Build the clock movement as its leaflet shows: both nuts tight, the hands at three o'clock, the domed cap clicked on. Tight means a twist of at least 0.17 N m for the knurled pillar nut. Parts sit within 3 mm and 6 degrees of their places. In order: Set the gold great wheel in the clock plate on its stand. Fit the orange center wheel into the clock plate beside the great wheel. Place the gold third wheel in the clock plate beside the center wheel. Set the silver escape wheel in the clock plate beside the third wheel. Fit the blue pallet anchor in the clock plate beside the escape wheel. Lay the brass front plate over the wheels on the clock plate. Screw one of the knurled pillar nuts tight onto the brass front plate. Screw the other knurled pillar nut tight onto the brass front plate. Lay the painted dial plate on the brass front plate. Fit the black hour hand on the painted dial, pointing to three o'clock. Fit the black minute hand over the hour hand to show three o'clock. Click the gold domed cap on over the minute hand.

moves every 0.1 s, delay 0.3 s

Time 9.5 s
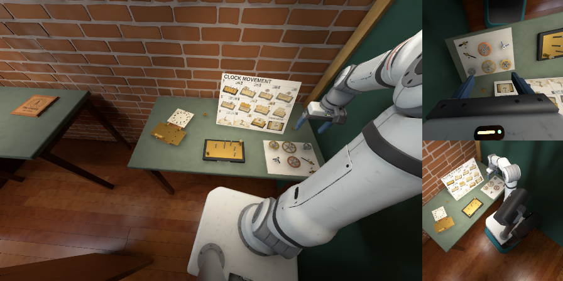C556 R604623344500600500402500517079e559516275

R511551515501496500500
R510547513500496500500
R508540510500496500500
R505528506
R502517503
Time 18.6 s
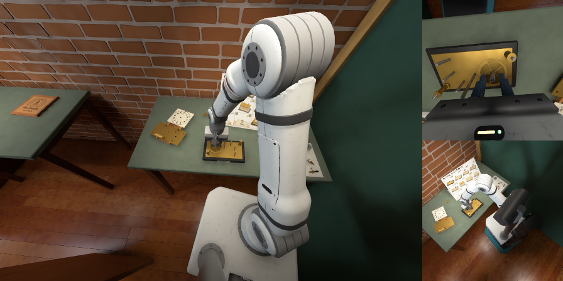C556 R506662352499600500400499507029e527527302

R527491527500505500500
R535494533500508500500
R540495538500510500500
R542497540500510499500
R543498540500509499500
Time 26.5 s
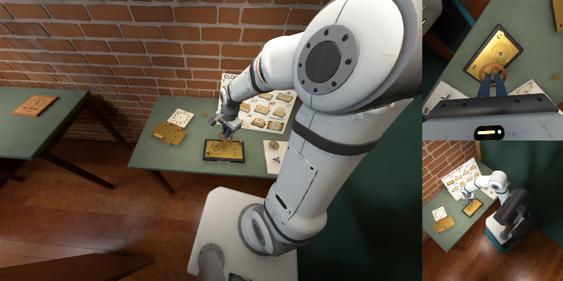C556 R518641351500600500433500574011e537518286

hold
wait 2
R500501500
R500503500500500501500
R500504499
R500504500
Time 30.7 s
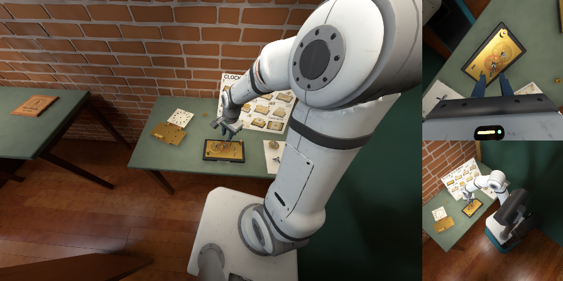C556 R520642351499600500429499570029e537519288

R556503506500487500500
R557510505500487499500
R556514504500487499500
R556517504500487499500
R555521504500487499500
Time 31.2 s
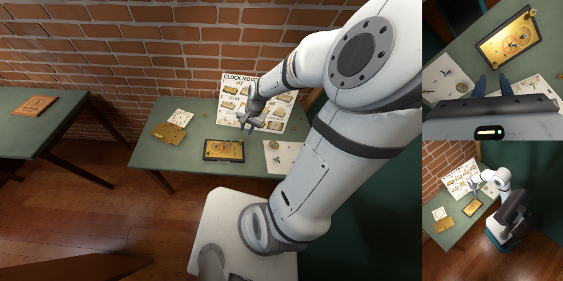C556 R544637354498600500415498553029e545517284

R553525503500487499500
R550529502500486499500
R547531501501486499500
R541529501501487499500
R533524501500489499500
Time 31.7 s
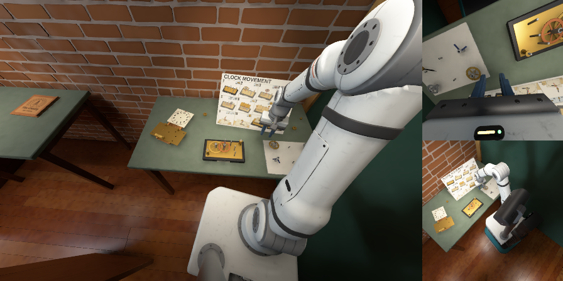C557 R572647355499600500405499532029e555521292

R522517500500493499500
R512512500
R505506500
R501502500500500500500
hold
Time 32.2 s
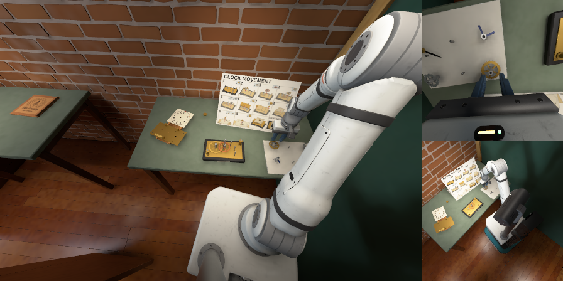C557 R589659356500600500401500515029e566527302

hold
hold
R500505500
R501511499
R501516499
R501517500
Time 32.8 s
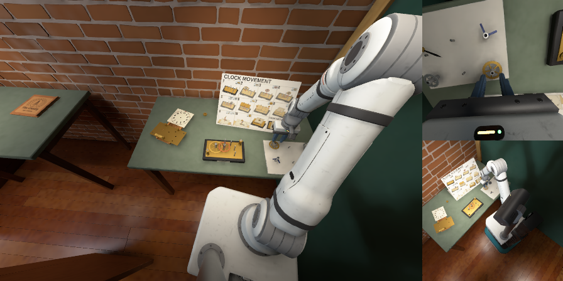C556 R589660356500600500401500515029e567528303

R500516500
R500514500
hold
R500503500
hold
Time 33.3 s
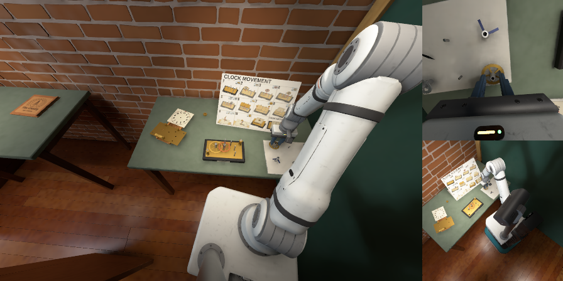C556 R590668356500600500401500515029e569532308

R500500500500500500470
hold
hold
hold
hold
hold
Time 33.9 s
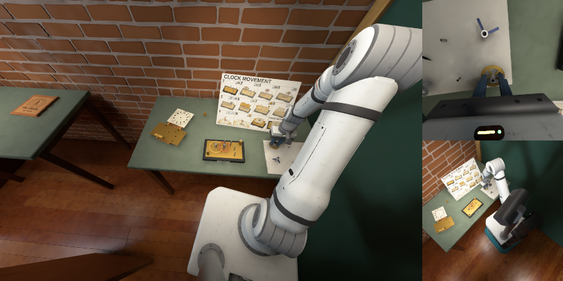C556 R590669356500600500401500515021e570533310

R500497500
R500492500
R499485500
R498478501
R492472504
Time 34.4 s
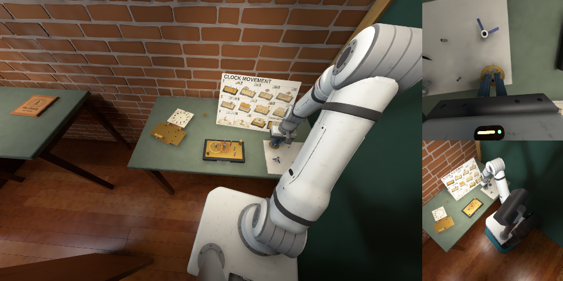C557 R590669356500600500401500515011e570533309

R482469510
R469471517
R459477522
R452483521
R448487515
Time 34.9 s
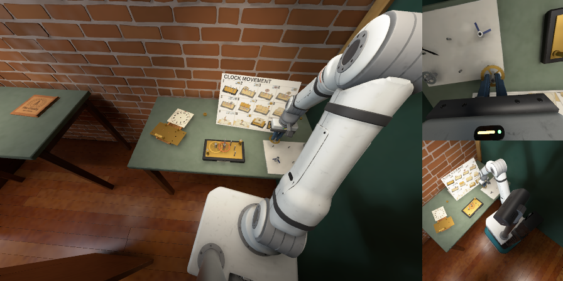C556 R585656359500600500401500515011e565527303

R446489508
R444489503
R444491496500500500500
R445493488
R448495481
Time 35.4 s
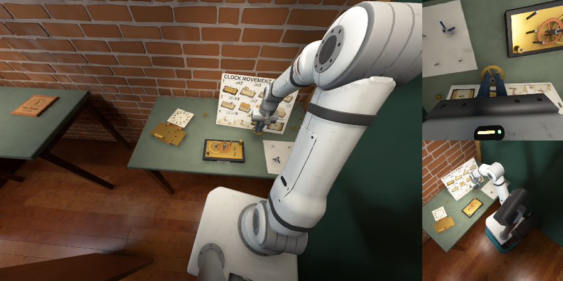C556 R560648366500600500401500515011e553524301

R453498477
R461502478
R472508483
R483512490
R493513496
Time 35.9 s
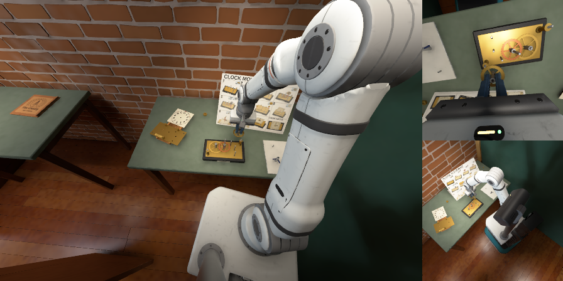C556 R534646358501600500401501515011e542521295

R498510499
hold
hold
hold
hold
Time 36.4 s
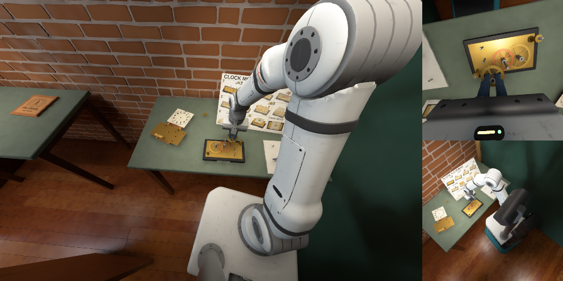C556 R527651355500600500401500515011e538522295

hold
R500501500
R500502500
R500503500
R500503501
R500503501
R500503500
R501503499
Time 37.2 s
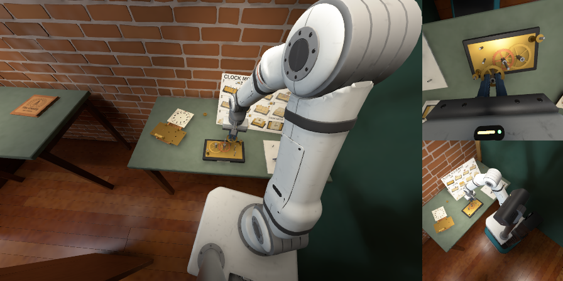C556 R527652355500600500401500515011e538522297

R500503499
R500504500
R500504500
R500503500
hold
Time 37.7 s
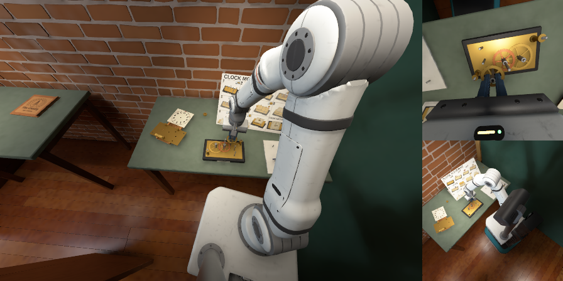C556 R527654355500600500401500515011e538523298

hold
hold
R500505500
R500511500
R500518500499500500500
R500521500
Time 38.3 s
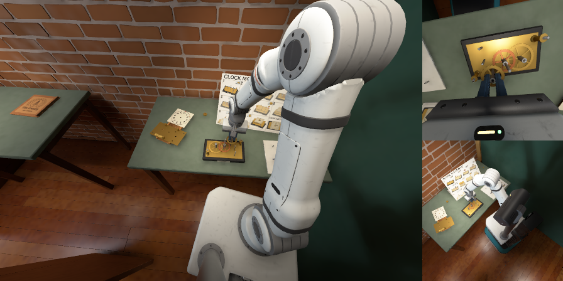C556 R527655355500600500401500515011e538523299

R500519500
R500513500500500500518
R500506500
hold
hold
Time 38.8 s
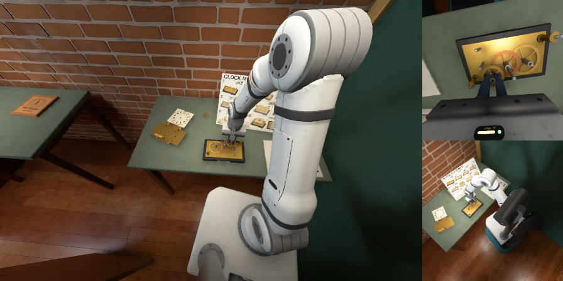C557 R527663355500600499401500515011e537527305

R500498500
R500494500
R500489500
R501479500
R504471500
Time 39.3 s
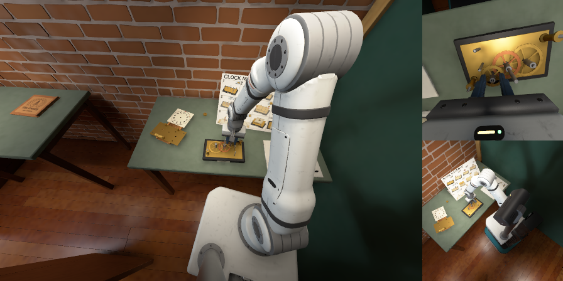C556 R527665355500600499401500515029e537527306

R514469500
R526472500500499500500
R540481501
R550489501500499500500
R555496500
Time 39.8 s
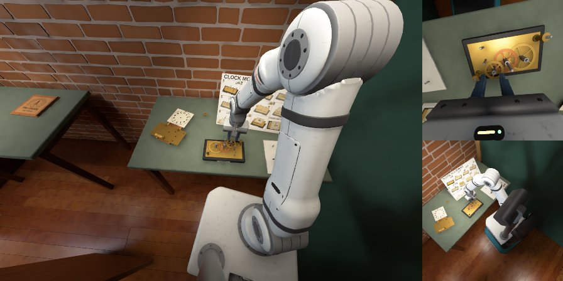C556 R531653355500600499401500515029e541522296

R557499500500499500500
R557502499
R557503499
R557504499500499499500
R557504499
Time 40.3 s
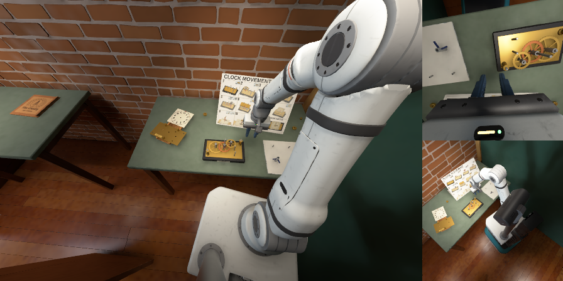C556 R554648356499600499401499513029e549521294

R557505499500499499500
R558505499500499500500
R557506498500499500500
R557506498500499499500
R557507497500499499500
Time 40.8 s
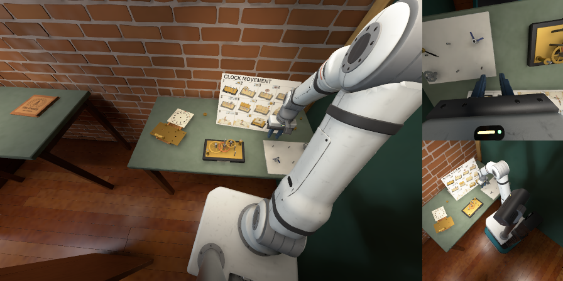C556 R582650355499600500401499512029e561523296

R557508497500499499500
R557509497
R555510497500499499500
R548511497
R539512497500499500500
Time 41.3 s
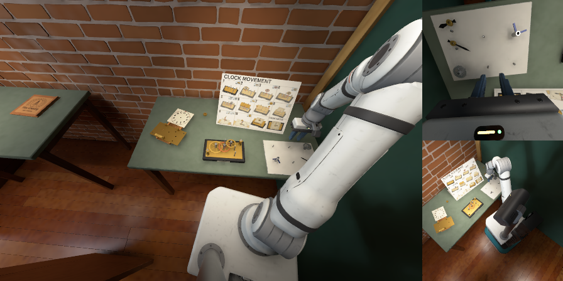C556 R611653354499600500401499510029e576529300

R525512498
R513511499
hold
R500502500
hold
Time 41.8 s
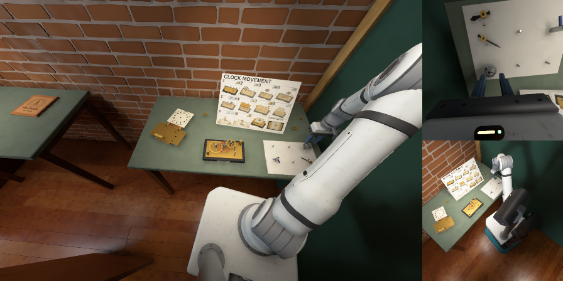C556 R633659353499600499400499509029e589536302

hold
hold
R500504500501500499500
R501509499
R501513499
R501515500
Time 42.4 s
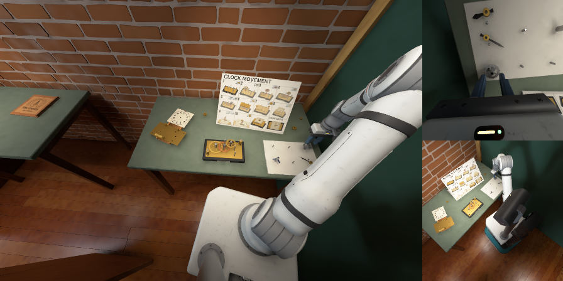C556 R634660353499600500400499509029e590537303

R501514500
R500511500
R500506500
hold
hold
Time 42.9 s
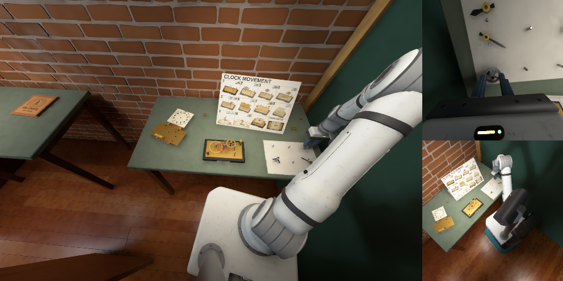C556 R634667352500600500400500509029e592540305

R500499500500500500470
hold
hold
hold
hold
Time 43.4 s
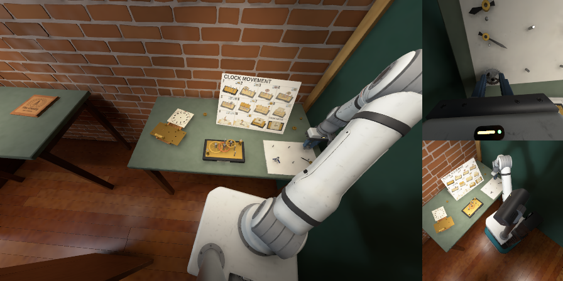C556 R634668352500600500400500509023e593541306

hold
R500499500
R500495500
R500489500
R499481500
R495475499
R482472499
